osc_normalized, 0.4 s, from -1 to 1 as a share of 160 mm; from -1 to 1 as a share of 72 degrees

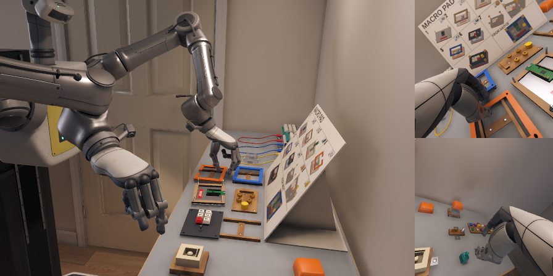R 531 -431 163, 31 -13 -94, 77 -55 32, 19, tips 15 26 134, 16 76 136, 7 47 80, -11 43 71. L 587 151 32, 1 0 -100, -100 3 -1, 21, tips 16 -32 134, 25 -69 136, 7 -69 135, -11 -43 72. Base. Camera 708 -917 481, -16 94 -30, 98 18 2

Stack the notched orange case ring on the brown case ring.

[0.000, 0.000, 0.000, 0.000, 0.000, 0.000, 0.63, 0.000, 0.000, 0.000, 0.000, 0.000, 0.000, 0.000, 0.000, 0.000, 0.000, 0.000, 0.000, -0.003, 0.003, -0.063, 0.000, 0.000, 0.000, 0.60, 0.000, 0.000, 0.000, 0.000, 0.000, 0.000, 0.000, 0.000, 0.000, 0.000, 0.000, 0.000, 0.000, 0.000, 0.000]
